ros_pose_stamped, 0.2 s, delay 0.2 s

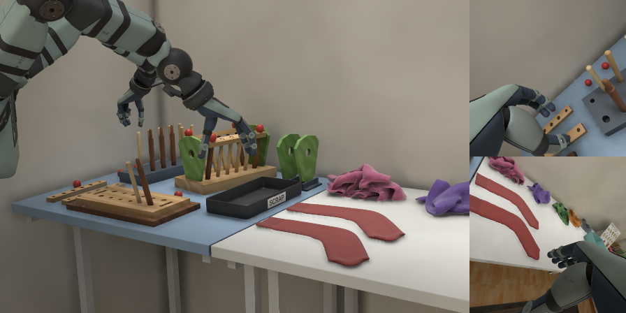R 541 -238 254, 0 0 -100, 100 1 0, 81, tips 13 -10 103, 18 89 104, 3 90 105, -11 90 102. L 442 524 207, 5 6 -100, 69 -72 -1, 38, tips 13 -14 105, 20 -64 105, 5 -64 105, -8 -34 55. Base. Camera 227 -1532 531, 24 95 -21, 97 -26 -4
right_pose: {position: {x: 0.5414, y: -0.2384, z: 0.2535}, orientation: {x: -0.704, y: -0.710, z: 0.001, w: 0.001}}
right_gripper: {position: 0.0806}
right_thumb: {thumb_x: 0.0125, thumb_y: -0.0103, thumb_z: 0.1033}
right_index: {index_x: 0.0178, index_y: 0.0890, index_z: 0.1043}
right_middle: {middle_x: 0.0033, middle_y: 0.0896, middle_z: 0.1053}
right_ring: {ring_x: -0.0105, ring_y: 0.0899, ring_z: 0.1022}
left_pose: {position: {x: 0.4421, y: 0.5242, z: 0.2068}, orientation: {x: -0.927, y: -0.373, z: -0.035, w: 0.021}}
left_gripper: {position: 0.0375}
left_thumb: {thumb_x: 0.0126, thumb_y: -0.0141, thumb_z: 0.1047}
left_index: {index_x: 0.0196, index_y: -0.0643, index_z: 0.1055}
left_middle: {middle_x: 0.0051, middle_y: -0.0641, middle_z: 0.1054}
left_ring: {ring_x: -0.0085, ring_y: -0.0340, ring_z: 0.0554}
base: {forward: 0.0000, left: 0.0000, turn_left: 0.000}

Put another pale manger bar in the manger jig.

right_pose: {position: {x: 0.5416, y: -0.2381, z: 0.2534}, orientation: {x: -0.704, y: -0.710, z: 0.001, w: 0.001}}
left_pose: {position: {x: 0.4621, y: 0.6210, z: 0.2051}, orientation: {x: -0.952, y: -0.306, z: -0.007, w: 0.008}}
left_gripper: {position: 0.0373}
left_thumb: {thumb_x: 0.0126, thumb_y: -0.0142, thumb_z: 0.1047}
left_middle: {middle_x: 0.0050, middle_y: -0.0638, middle_z: 0.1055}
left_ring: {ring_x: -0.0084, ring_y: -0.0340, ring_z: 0.0555}
base: {forward: -0.0001, left: -0.0001, turn_left: 0.000}
